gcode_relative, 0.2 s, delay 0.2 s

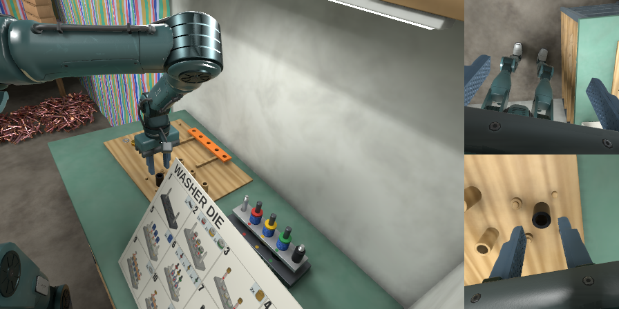R 203 -495 80, 0 0 -100, -37 93 0, 38. L 457 -15 438, 0 0 -100, 0 -100 0, 110. Base. Camera -429 -430 637, 72 -33 -62, -33 -94 12

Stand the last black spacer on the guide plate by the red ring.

T1 G91 G1 X0.1 Y0.1 Z-12.5
